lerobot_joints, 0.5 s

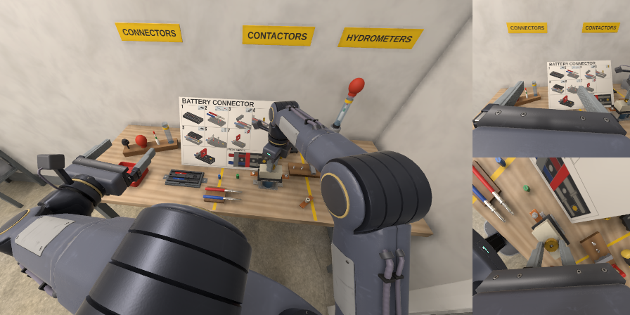R joints -50 51 -28 66 4 76 134, 498 58 119, 0 0 -100, 96 -28 0, 31. L joints 87 -42 -9 136 84 81 60, 248 403 306, 98 20 -9, 19 -98 -10, 110. Torso joints 394. Base. Head 21 46. Camera 47 30 609, 65 25 -72, 36 -93 0
{"right_j1.pos": -50.2, "right_j2.pos": 50.8, "right_j3.pos": -28.3, "right_j4.pos": 66.4, "right_j5.pos": 4.3, "right_j6.pos": 76.5, "right_j7.pos": 134.2, "right_grip.pos": 28, "left_j1.pos": 87.4, "left_j2.pos": -41.9, "left_j3.pos": -9.4, "left_j4.pos": 136.5, "left_j5.pos": 83.6, "left_j6.pos": 81.5, "left_j7.pos": 59.9, "left_grip.pos": 100, "t1.pos": 393.8, "forward.pos": 0.0, "left.pos": 0.0, "turn_left.pos": 0.0, "pan.pos": 21.1, "tilt.pos": 45.9}

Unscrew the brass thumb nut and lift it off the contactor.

{"right_j1.pos": -42.3, "right_j2.pos": 48.5, "right_j3.pos": -12.9, "right_j4.pos": 66.4, "right_j5.pos": -7.1, "right_j6.pos": 76.9, "right_j7.pos": 73.4, "right_grip.pos": 20, "left_j1.pos": 87.4, "left_j2.pos": -41.9, "left_j3.pos": -9.6, "left_j4.pos": 136.5, "left_j5.pos": 83.4, "left_j6.pos": 81.6, "left_j7.pos": 59.9, "left_grip.pos": 100, "t1.pos": 393.7, "forward.pos": 0.0, "left.pos": 0.0, "turn_left.pos": 0.0, "pan.pos": 21.2, "tilt.pos": 45.9}
